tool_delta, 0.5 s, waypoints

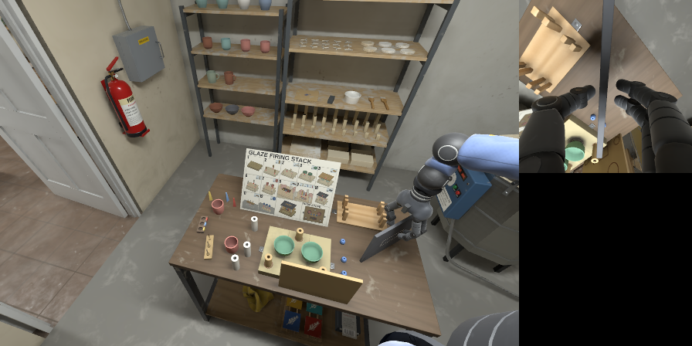R 514 739 490, 2 100 0, 45 -1 -89, 33, tips 0 -29 177, 15 27 178, -15 27 178. Base. Camera 906, 0 68 73, 100 1 0

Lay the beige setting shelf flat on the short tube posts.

R497500463500501497543t500475500i500525500m500525500 B500500500
